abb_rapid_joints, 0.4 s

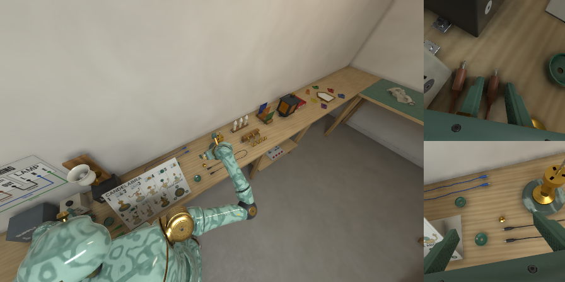R joints -41 58 82 120 119 -103 31, 337 -555 306, 64 1 -77, 1 -100 -1, 110. L joints 34 44 -34 90 100 -80 -30, 506 232 16, 18 -56 -81, -95 -31 0, 31. Torso joints 320. Base. Camera -97 -286 1048, 52 -35 -78, -56 -83 -1
T_ROB_R: MoveAbsJ [-41.0,58.4,82.5,120.3,118.7,-102.9,31.0], vmax, fine, tool0;
T_ROB_R: g_MoveTo 110.0;
T_ROB_L: MoveAbsJ [34.2,43.7,-34.3,90.1,100.5,-80.4,-30.4], vmax, fine, tool0;
T_ROB_L: g_MoveTo 31.1;
Set_torso [319.5];
Set_base [0.0,0.0,0.0];

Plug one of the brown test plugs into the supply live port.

T_ROB_L: MoveAbsJ [34.6,43.3,-34.5,89.6,100.4,-80.5,-30.4], vmax, fine, tool0;
T_ROB_L: g_MoveTo 0.1;
